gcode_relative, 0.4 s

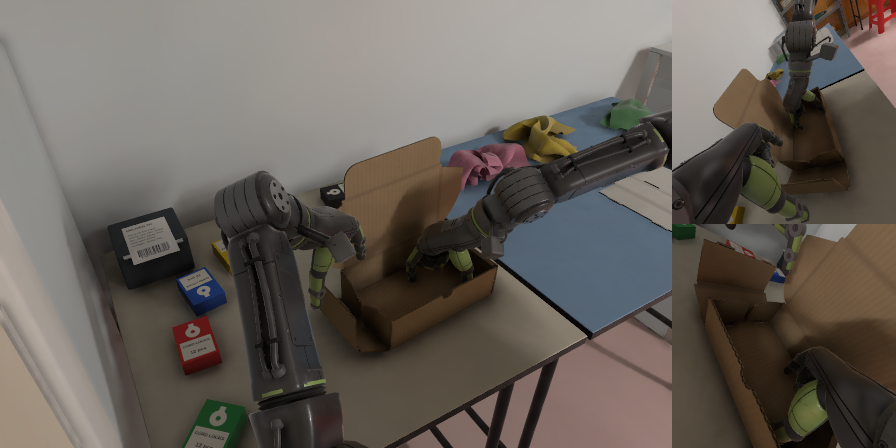R 535 16 16, 1 0 -100, 85 52 1, 53, tips 13 -1 124, 15 89 125, 6 44 72, -10 40 65, -22 39 59. L 540 204 127, 4 -12 -99, -34 93 -12, 64, tips 15 8 124, 15 -98 126, 6 -44 74, -10 -40 66, -21 -39 60. Base. Camera 70 495 616, 69 -42 -59, -54 -84 -3

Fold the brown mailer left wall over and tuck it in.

T1 G91 G1 X0.0 Y0.0 Z0.0 A0.0 B0.0 C0.0 S48.8
T2 G91 G1 X3.1 Y12.9 Z8.6 A-9.0 B-0.9 C13.5 S46.6
T2 M100 (thumb) 0.1 -7.7 0.2
T2 M100 (index) 0.0 5.6 0.7
T2 M100 (middle) 0.0 0.4 -1.3
